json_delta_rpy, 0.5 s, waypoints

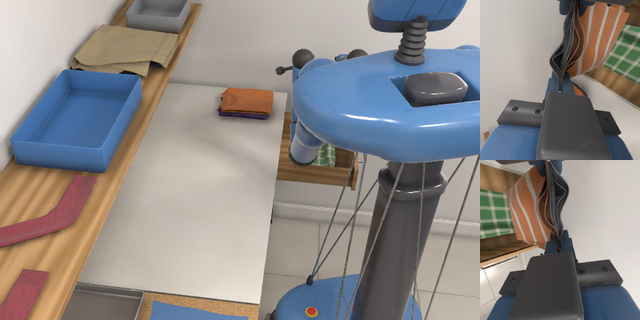R 618 -47 982, 74 4 -67, 67 -7 74, 10. L 639 65 982, 68 -29 -67, -66 15 -74, 9. Base. Camera -1208 735 2083, 77 -18 -62, -21 -98 2

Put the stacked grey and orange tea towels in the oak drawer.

{"right": {"position": {"x": 52.9, "y": -12.8, "z": -74.5}, "rotation": {"roll": 1.3, "pitch": 4.7, "yaw": 2.0}, "grip": 0.00}, "left": {"position": {"x": 48.0, "y": -12.3, "z": -75.0}, "rotation": {"roll": 1.0, "pitch": 4.8, "yaw": 2.3}, "grip": 0.00}, "base": {"forward": 0.0, "left": -0.1, "turn_left": 0.0}}
